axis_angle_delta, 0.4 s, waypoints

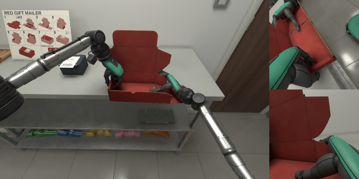R 613 -102 901, 34 82 -46, 86 -8 50, 83, tips 36 2 125, 20 100 126, 4 101 126, -13 101 122, -28 101 104. L 572 111 926, 1 33 -94, 2 94 33, 4, tips 15 -37 124, 15 -66 124, 7 -45 59, -10 -43 56, -22 -42 51. Base. Head 0 38. Camera 126 -2 1323, 72 0 -69, 0 -100 0

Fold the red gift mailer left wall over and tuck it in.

right position: 0.0 0.8 -2.2; rotation: -0.81 -0.58 -0.07 3.1; gripper: 9.6; thumb: -4.2 -2.4 -1.0; index: 0.1 0.0 0.0; middle: 0.0 0.0 0.0; ring: 0.0 0.0 0.0; little: 0.0 0.0 0.0
left position: 0.4 -0.3 3.2; rotation: -1.00 0.07 -0.01 10.1; gripper: 2.0; thumb: 0.0 1.2 0.1; index: 0.0 -0.8 0.1; middle: 0.0 0.2 1.3; ring: 0.1 0.4 0.6; little: 0.1 0.3 0.5
base: 0.0 0.0 0.0
